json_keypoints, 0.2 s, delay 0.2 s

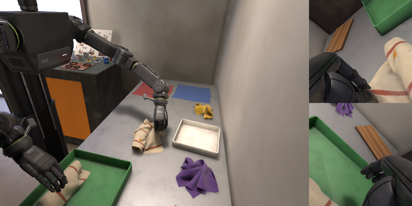R 381 -392 942, -5 0 -100, 100 1 -5, 81, tips 13 -11 103, 17 89 104, 4 90 105, -11 90 102, -24 88 86. L 607 5 881, 1 -5 -100, -24 97 -5, 0, tips 13 -33 104, 19 -41 105, 2 -38 106, -11 -38 102, -24 -40 92. Base. Camera 755 -643 1383, -22 85 -48, 97 26 3
{"right": {"points": [387.2, -391.7, 1061.8, 330.5, -392.2, 944.7, 431.0, -391.7, 939.3], "thumb": [12.7, -10.9, 103.1], "index": [17.5, 89.0, 104.3], "middle": [3.7, 89.9, 104.9], "ring": [-10.7, 90.1, 102.4], "little": [-23.8, 87.8, 85.8]}, "left": {"points": [606.2, 10.6, 1000.7, 605.0, 14.3, 880.4, 609.8, -5.1, 881.4], "thumb": [13.0, -32.7, 104.0], "index": [18.6, -41.4, 105.3], "middle": [2.3, -37.7, 105.5], "ring": [-10.8, -37.9, 102.3], "little": [-23.5, -40.0, 91.6]}, "base": [0.0, 0.0, 0.000]}

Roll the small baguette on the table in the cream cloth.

{"right": {"points": [387.3, -391.7, 1061.8, 330.5, -392.2, 944.7, 431.0, -391.5, 939.2], "thumb": [12.8, -12.0, 102.7], "index": [17.5, 90.0, 104.6], "middle": [3.3, 90.5, 105.3], "ring": [-10.7, 90.3, 102.3], "little": [-23.9, 88.5, 85.1]}, "left": {"points": [611.6, 12.1, 1017.3, 610.5, 14.1, 896.9, 615.8, -5.2, 898.2], "thumb": [15.8, -54.7, 94.0], "index": [15.8, -27.4, 98.8], "middle": [4.5, -31.0, 102.0], "ring": [-10.8, -38.6, 102.3], "little": [-23.4, -40.7, 91.6]}, "base": [0.0, -0.1, 0.000]}
